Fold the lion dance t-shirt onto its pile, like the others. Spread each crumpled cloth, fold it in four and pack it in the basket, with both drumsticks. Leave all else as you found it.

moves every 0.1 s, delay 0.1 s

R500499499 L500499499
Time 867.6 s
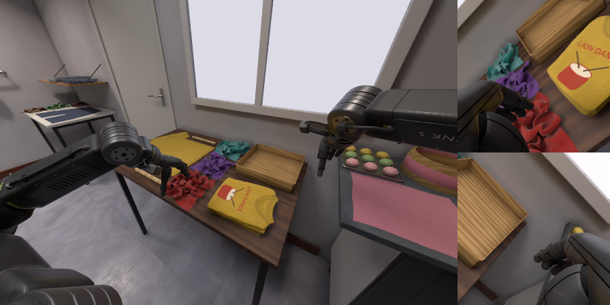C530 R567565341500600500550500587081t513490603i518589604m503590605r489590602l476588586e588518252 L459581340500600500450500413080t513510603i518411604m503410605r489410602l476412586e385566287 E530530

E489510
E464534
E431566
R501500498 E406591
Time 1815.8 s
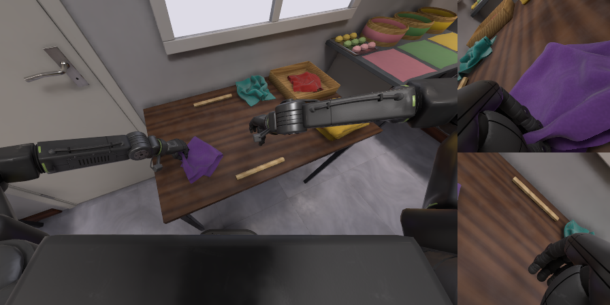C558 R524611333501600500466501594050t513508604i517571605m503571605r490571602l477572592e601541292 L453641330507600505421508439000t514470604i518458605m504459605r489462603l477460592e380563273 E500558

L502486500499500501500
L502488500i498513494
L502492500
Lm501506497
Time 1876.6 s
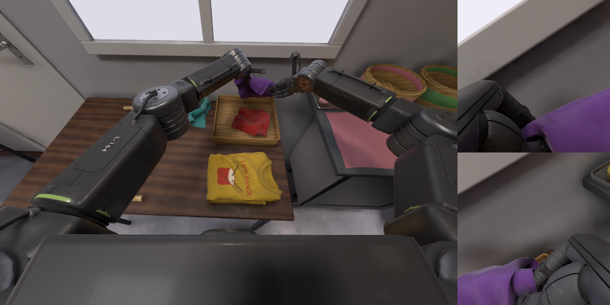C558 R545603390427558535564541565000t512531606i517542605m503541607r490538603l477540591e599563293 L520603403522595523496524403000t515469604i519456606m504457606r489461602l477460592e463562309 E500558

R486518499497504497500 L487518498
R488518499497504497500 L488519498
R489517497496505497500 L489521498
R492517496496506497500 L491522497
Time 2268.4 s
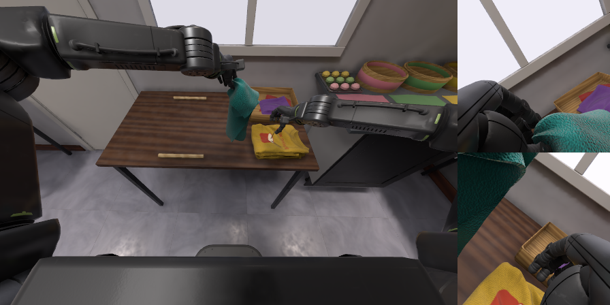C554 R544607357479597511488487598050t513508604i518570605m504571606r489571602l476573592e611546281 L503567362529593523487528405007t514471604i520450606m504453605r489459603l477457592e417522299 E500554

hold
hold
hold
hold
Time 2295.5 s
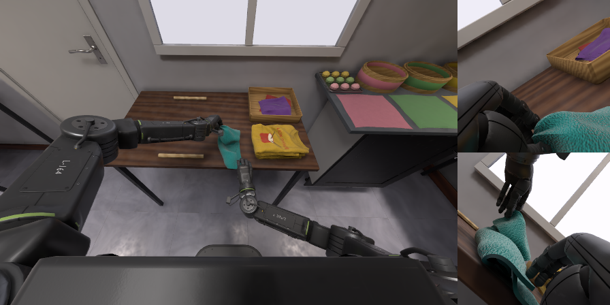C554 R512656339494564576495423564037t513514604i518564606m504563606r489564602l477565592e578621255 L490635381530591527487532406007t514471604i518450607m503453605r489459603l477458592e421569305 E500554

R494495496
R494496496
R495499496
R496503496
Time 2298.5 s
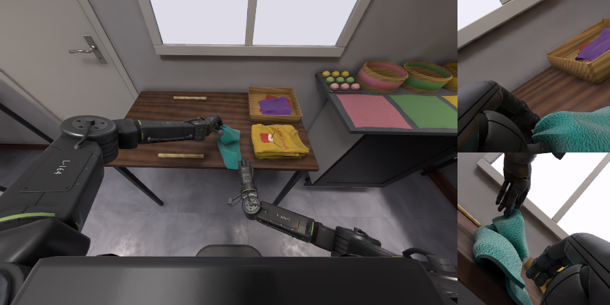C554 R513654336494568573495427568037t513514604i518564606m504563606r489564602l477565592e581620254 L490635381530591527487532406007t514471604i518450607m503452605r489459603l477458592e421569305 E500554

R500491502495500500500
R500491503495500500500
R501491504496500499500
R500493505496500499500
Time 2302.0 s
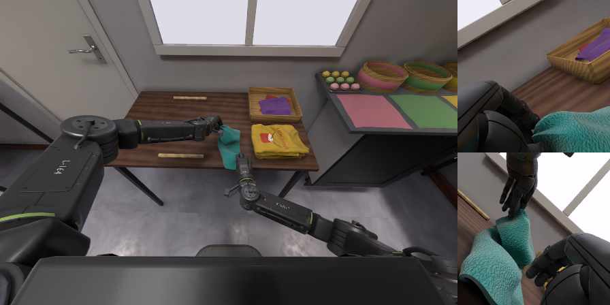C554 R510650340495576564494436576036t512515605i518564606m504563606r489564602l477565592e580619259 L490635381530591527487532406007t514471604i518450607m503452605r489459603l477458592e421569305 E500554

R498500491
R498500491502500500500
R497501492
R496503494
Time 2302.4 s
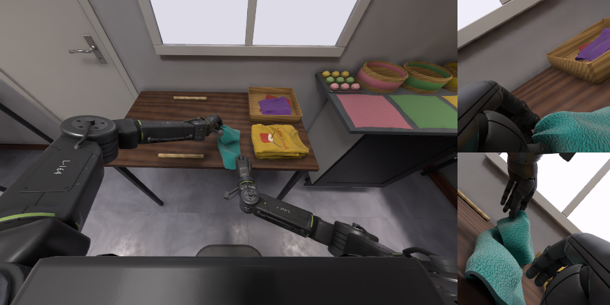C554 R510650338495576565494435576036t512515605i518564606m504563606r489564602l477565592e580620257 L490635381530591527487532406007t514471604i518450607m503452605r489459603l477458592e421569305 E500554

R495504495502500500500
R495505496
R494505496
R494505497502500500500
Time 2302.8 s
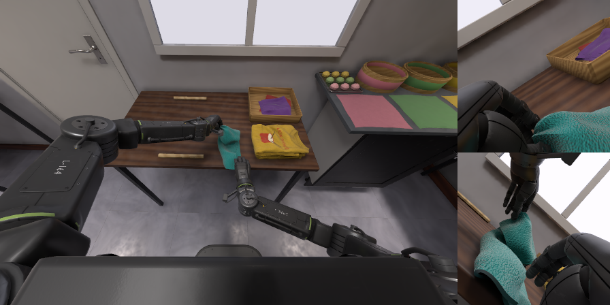C554 R509651336495575566494434575036t512515605i518564606m504563606r489564602l477565592e579621256 L490635381530591527487532406007t514471604i518450607m503452605r489459603l477458592e421569305 E500554

R494504498
R493503499502500500500
R493502499
R492502499502500500500
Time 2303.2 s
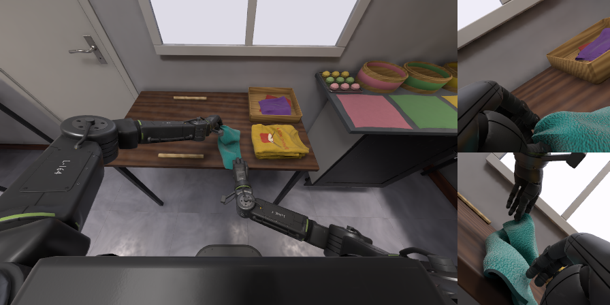C554 R507652336495574567494433574036t512515605i518564606m504563606r489564602l477565592e577621256 L490635381530591527487532406007t514471604i518450607m503452605r489459603l477458592e421569305 E500554

R493501501
R493501502e494500506
R494500504501500500500
R495500504
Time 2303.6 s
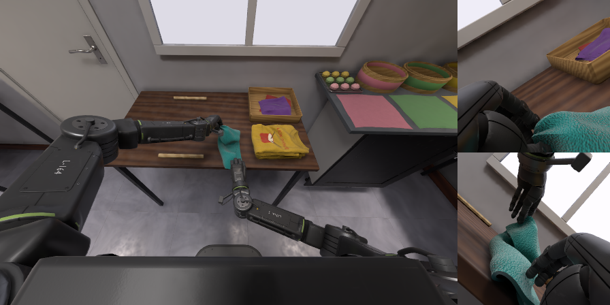C554 R505653336495573568495431572036t512515605i518564606m504563606r489564602l477565592e575622256 L490635381530591527487532406007t514471604i518450607m503452605r489459603l477458592e421569305 E500554

hold
hold
hold
hold
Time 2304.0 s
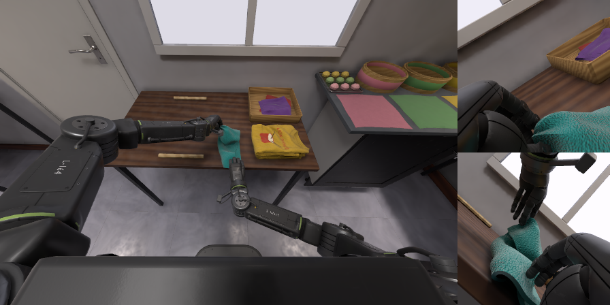C554 R503653338495572569494431572036t512515605i518564606m504563606r489564602l477565592e574622258 L490635381530591527487532406007t514471604i518450607m503452605r489459603l477458592e421569305 E500554

R500498499
R499497500501500501500
R498495500
R498493501
R498492502
R499492503
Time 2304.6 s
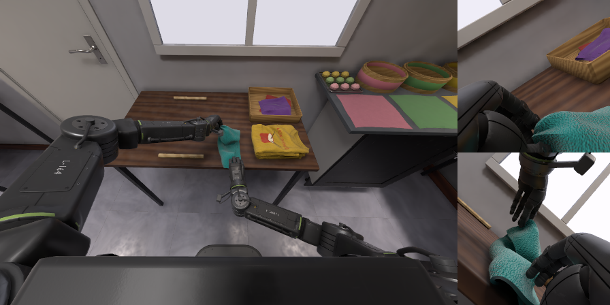C554 R503652338494572569495430572036t512515605i518564606m504563606r489564602l477565592e574622258 L490635381530591527487532406007t514471604i518450607m503452605r489459603l477458592e421569305 E500554

R499493504
R499493504
R499494505
R499494505
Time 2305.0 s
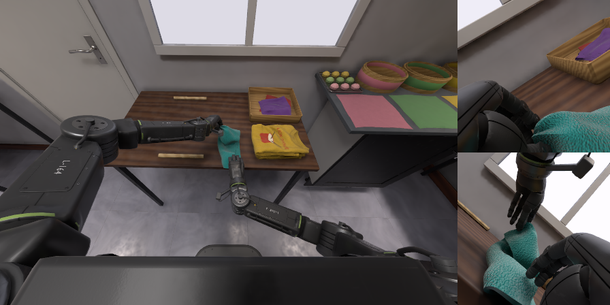C554 R503651339494572569495430572036t512515605i518564606m504563606r489564602l477565592e573622258 L490635381530591527487532406007t514471604i518450607m503452605r489459603l477458592e421569305 E500554

R500495505
R500496504
hold
hold
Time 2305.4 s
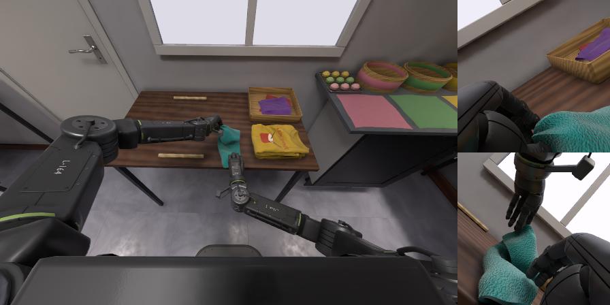C554 R502649341494572569495430572036t512515605i518564606m504563606r489564602l477565592e573621260 L490635381530591527487532406007t514471604i518450607m503452605r489459603l477458592e421569305 E500554

R500499500
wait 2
R500501499t500505500i500495500m500495500r500496500l500497500
R500502498t500506500i500494500m500494500
R500502497i500494500m500494500r500496500
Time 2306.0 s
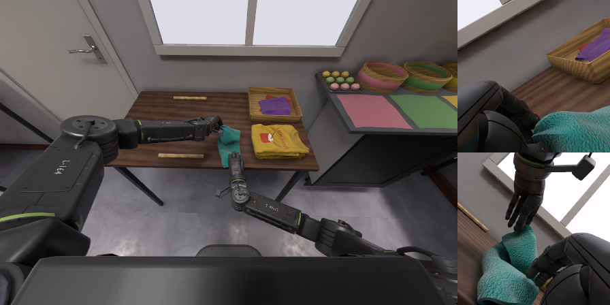C554 R502649341494572569495430572034t512516605i518563606m504562606r489564602l477565592e573621260 L490635381530591527487532406007t514471604i518450607m503452605r489459603l477458592e421569305 E500554

R501502496t500505500i500494500m500494500r500496500l500497500
R501502496t500505500i500494500m500494500r500496500l500497500
R501502496t500505500i500494500m500494500r500496500l500496500
R500502497t500505500i500493500m500494500r500496500l500495500
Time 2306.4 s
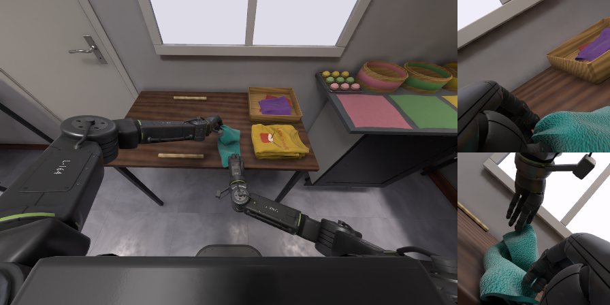C554 R502650341494572569495430572019t512523605i518554606m504554606r489558602l477561592e573622259 L490635381530591527487532406007t514471604i518450607m503452605r489459603l477458592e421569305 E500554

R500502497t500505500i500493500m500494500r500496500
R500502497t500506500i500493500m500494500r500496500l500494500
Rt500506499i500493499m500494499r500496500l500494500
R500501498t500506499i500493498m500494499r500496500l500494500
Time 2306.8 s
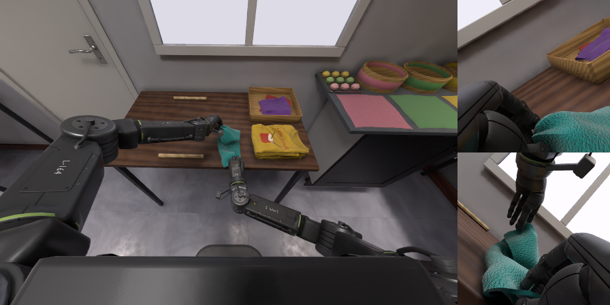C554 R502650340494572569495430572008t513528605i518547606m504548606r489554602l477556592e573622259 L490635381530591527487532406007t514471604i518450607m503452605r489459603l477458592e421569305 E500554

Rt500506499i500493498m500494499r500496500l500493499
Rt500506500m500495500r500496500l500493499
Rt500502500i499496499m500497500r500495500l500494500
Rt501512496i499494498m500497498r500491500l500493500
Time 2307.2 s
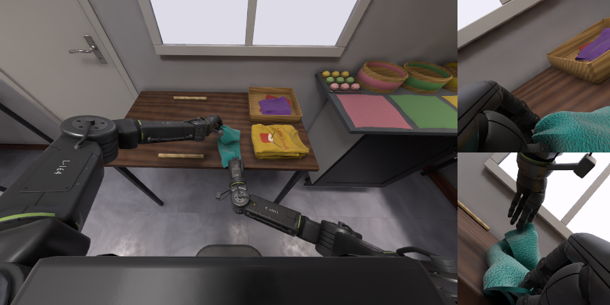C554 R502651340494572570495430572000t512530605i519543606m504542606r489548602l477547592e573622259 L490635381530591527487532406007t514471604i518450607m503452605r489459603l477458592e421569305 E500554

Rt502521492i498489495m500493496r500491500
Rt503526489i498486494m501492496
Rm501492496
hold
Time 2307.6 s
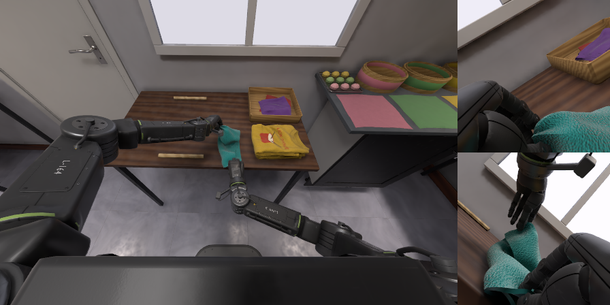C554 R502651340494572569495430572000t512531605i518543606m503541606r489539602l476540592e573622259 L490635381530591527487532406007t514471604i518450607m503452605r489459603l477458592e421569305 E500554

hold
hold
hold
R500497499
R500494499 L500499500
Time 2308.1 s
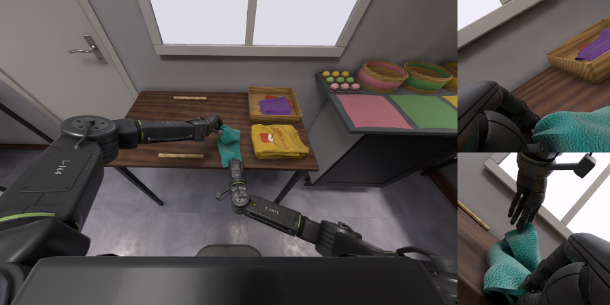C554 R502651340494572569495430572000t512531605i518542605m503540606r489538602l476540592e573622259 L490635381530591527487532406007t514471604i518450607m503452605r489459603l477458592e421569305 E500554

R500492499
R500491499 L499498501
R500491499
R500491499
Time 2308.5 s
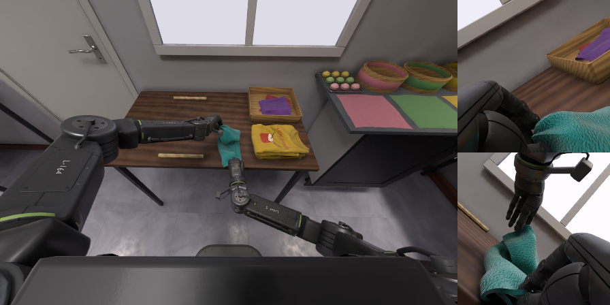C554 R502649340494572569495430572000t512531605i518542605m503540606r489538602l476540592e573622259 L490635382530591527487532406007t514471604i518450607m503452605r489459603l477458592e421569305 E500554

R500491499 L499498500
R499491499 L499498500
R499491499 L499498501
R499491499
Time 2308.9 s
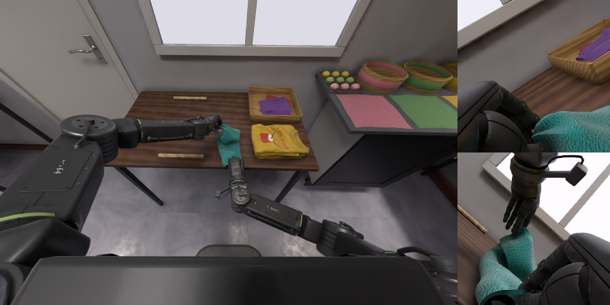C554 R502646340494572569495430572000t512531605i518542605m503540606r489538602l476540592e574622259 L490635382530591527487532406007t514471604i518450607m503452605r489459603l477458592e421569305 E500554

R499491499 L499498501
R500491499
R500492499e502498505 L499498500
R499492499 L499498500
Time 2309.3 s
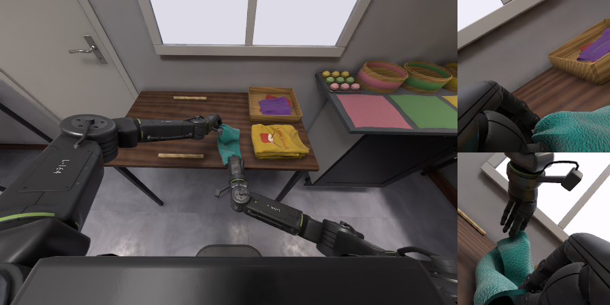C554 R502644339494572569495430572000t512531605i518542605m503540606r489538602l476540592e574621259 L489634382530591527487532406007t514471604i518450607m503452605r489459603l477458592e421568305 E500554

R499491499
R499491499 L499499501
R499491499
R499491499 L499498501
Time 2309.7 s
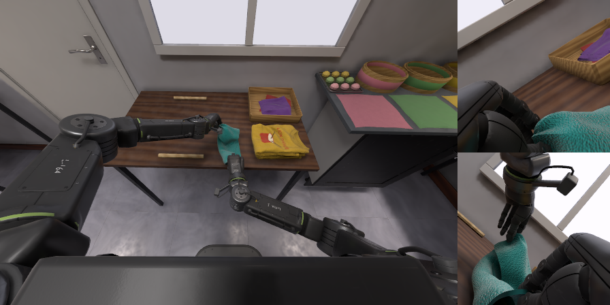C554 R501641339494572569495430572000t512531605i518542605m503540606r489538602l476540592e574621260 L489634383530591527487532406007t514471604i518449607m503452605r489459603l477458592e421568305 E500554

R499491499
R499491499
R499492499 L499498500
R498492498
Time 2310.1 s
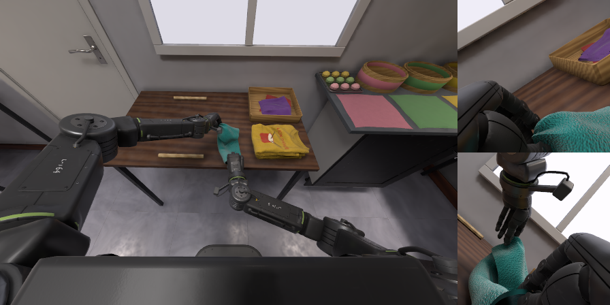C554 R501639339494572569495430572000t512531605i518542605m503540606r489538602l476540592e574621260 L489634383530591527487532406007t514471604i518449607m503452605r489459603l477458592e421568305 E500554

R498491498 L499498501
R497491498
R497491499
R497492499 L500498500
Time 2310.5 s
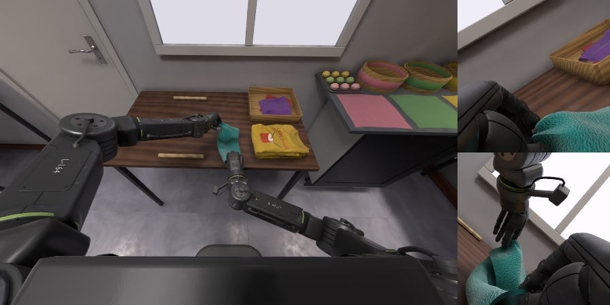C554 R500636339494572569495430572000t512531605i518542605m503540606r489538602l476540592e574621261 L488634384530591527487532406007t514471604i518449607m503452605r489459603l477458592e421568305 E500554

R497492499 L499498501
R497492498
R497492498
R498492498 L499498500
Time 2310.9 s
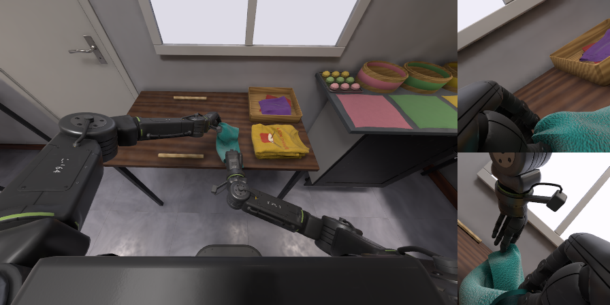C554 R500634339494572569495430572000t512531605i518542605m503540606r489538602l476540592e573621261 L488633384530591527487532406007t514471604i518449607m503452605r489459603l477458592e421567305 E500554

R498492499 L499498500
R498493499
hold
L500499500
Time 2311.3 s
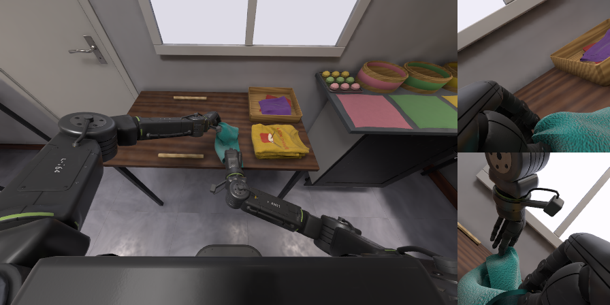C554 R499632339494572569495430572000t512531605i518542605m503540606r489538602l476540592e573621262 L488633385530591527487532406007t514471604i518449607m503452605r489459603l477458592e421567306 E500554

R500498499
hold
hold
R500499499
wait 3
R502500499
R504501499
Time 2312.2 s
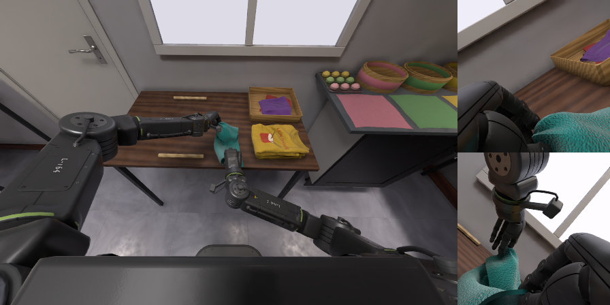C554 R499631339494572569495430572000t512531605i518542605m503540606r489538602l476540592e572621262 L488633385530591527487532406007t514471604i518449607m503452605r489459603l477458592e421567306 E500554

R506502499
R507502499
R508502500
R508502500
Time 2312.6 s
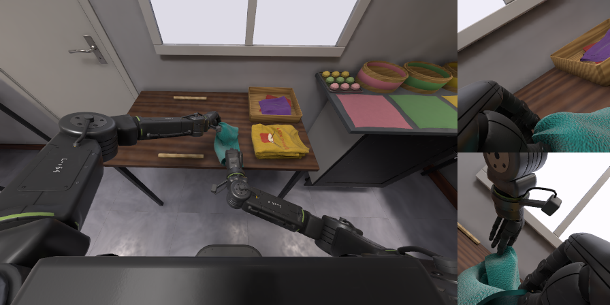C554 R500632339494572569495430572000t512531605i518542605m503540606r489538602l476540592e574621261 L488633385530591527487532406007t514471604i518449607m503452605r489459603l477458592e421567306 E500554

R508503500e508496502
R508503500
R508503500
R507504500
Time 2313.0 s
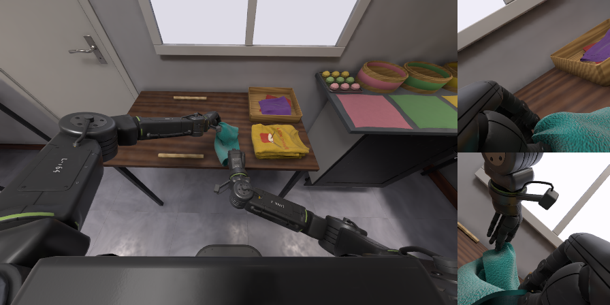C554 R502633339494572570495430571000t512531605i518542605m503540606r489538602l476540592e576620261 L488633385530591527487532406007t514471604i518449607m503452605r489459603l477458592e421567306 E500554

R507504500
R507504500
R507504500
R507504500
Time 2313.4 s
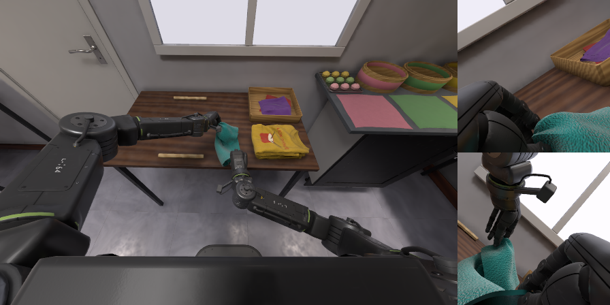C554 R504634339494572570495430572000t512531605i518542605m503540606r489538602l476540592e578619261 L488633385530591527487532406007t514471604i518449607m503452605r489459603l477458592e421567306 E500554

R506504500
R506504500
R506505500
R507505500
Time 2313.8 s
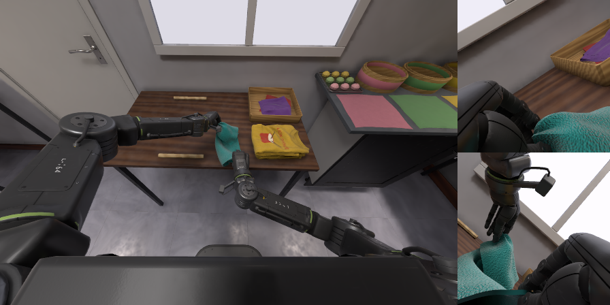C554 R506636340494572569495430572000t512531605i518542605m503540606r489538602l476540592e579619260 L488633385530591527487532406007t514471604i518449607m503452605r489459603l477458592e421567306 E500554

R507505500
R506505500
R505505501
R505505501
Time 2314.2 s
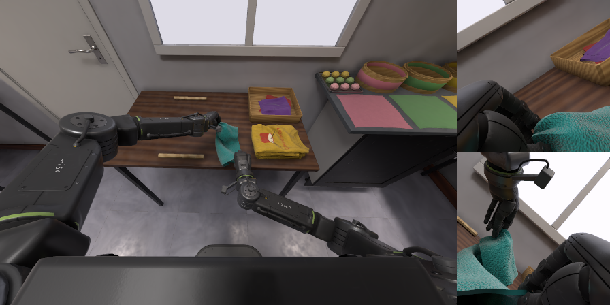C554 R508637340494572569495430572000t512531605i518542605m503540606r489538602l476540592e580619259 L488633385530591527487532406007t514471604i518449607m503452605r489459603l477458592e421567306 E500554

R505506501
R505506500
R505506500
R505506500
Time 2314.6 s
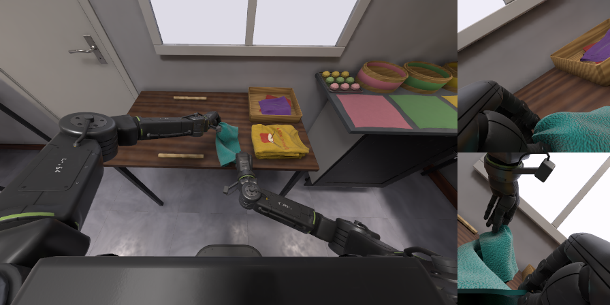C554 R510639341494572570495430571000t512531605i518542605m503540606r489538602l476540592e581619259 L488633385530591527487532406007t514471604i518449607m503452605r489459603l477458592e421567306 E500554

R505506501
R505506501
R504506501
R504507500
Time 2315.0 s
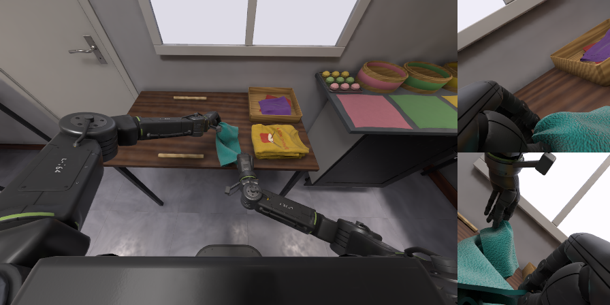C554 R511641341494572570495430571000t512531605i518542605m503540606r489538602l476540592e582618258 L488633385530591527487532406007t514471604i518449607m503452605r489459603l477458592e421567306 E500554

R503507500
R503507501
R503506501
R504506501
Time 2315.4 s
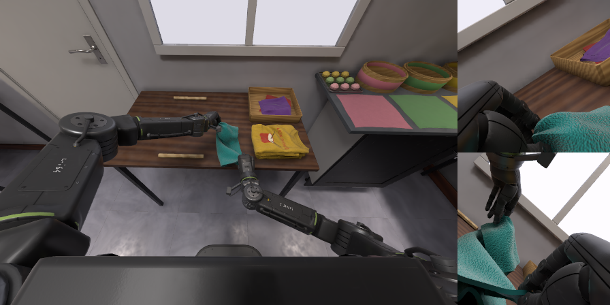C554 R512644341494572570495430571000t512531605i518542605m503540606r489538602l476540592e582619258 L488633385530591527487532406007t514471604i518449607m503452605r489459603l477458592e421567306 E500554

R503506501
R503507501
R502507501
R502507501
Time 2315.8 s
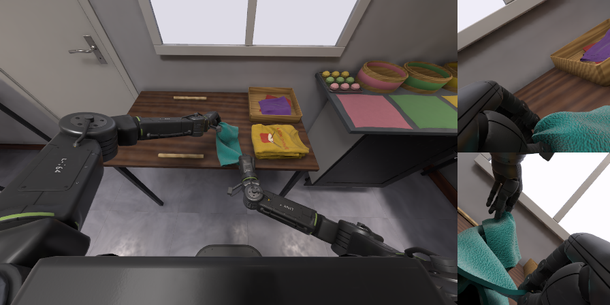C554 R513646342494572569495430572000t512531605i518542605m503540606r489538602l476540592e582619258 L488633385530591527487532406007t514471604i518449607m503452605r489459603l477458592e421567306 E500554

R502506500
R502504500
hold
hold
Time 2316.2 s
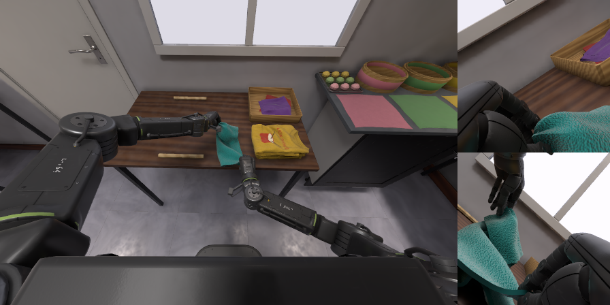C554 R514648342494572570495430571000t512531605i518542605m503540606r489538602l476540592e582619257 L488633385530591527487532406007t514471604i518449607m503452605r489459603l477458592e421567306 E500554

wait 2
R500500500
R501501502
R502502503
R502503504
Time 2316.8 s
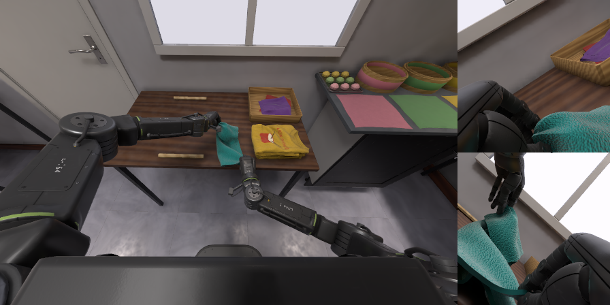C554 R514648343494572569495430572000t512531605i518542605m503540606r489538602l476540592e582619257 L488633385530591527487532406007t514471604i518449607m503452605r489459603l477458592e421567306 E500554

R502503503
R502503503
R502504502
R502504502e500498505
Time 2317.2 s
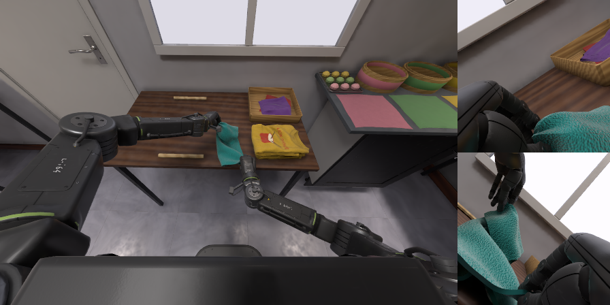C554 R515649344494572569495430572000t512531605i518542605m503540606r489538602l476540592e582619258 L488633385530591527487532406007t514471604i518449607m503452605r489459603l477458592e421567306 E500554

R501504502
R501504501
R500504501
R500504501
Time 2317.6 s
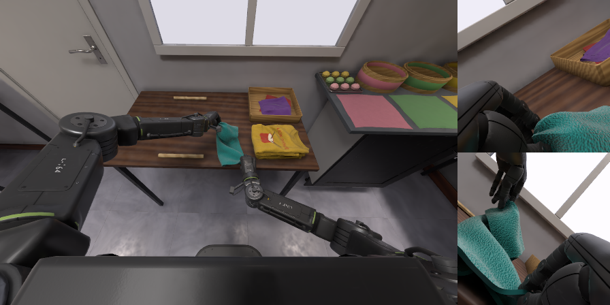C554 R515651345494572570495430571000t512531605i518542605m503540606r489538602l476540592e582618259 L488633385530591527487532406007t514471604i518449607m503452605r489459603l477458592e421567306 E500554

R500504501
R500505500
R500505500
R500506500
